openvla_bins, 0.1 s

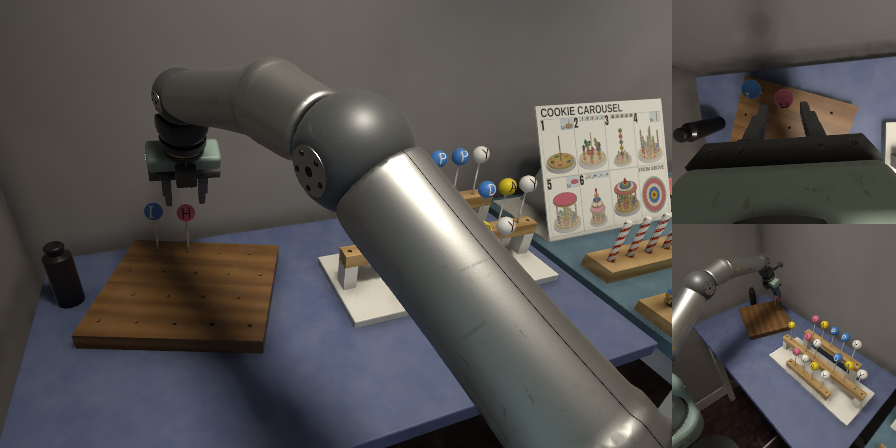R -271 -49 779, -24 58 78, 93 -10 37, 45. Base. Camera 543, 6 -85 -52

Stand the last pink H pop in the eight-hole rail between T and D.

128 128 129 128 128 128 105 128 128 128
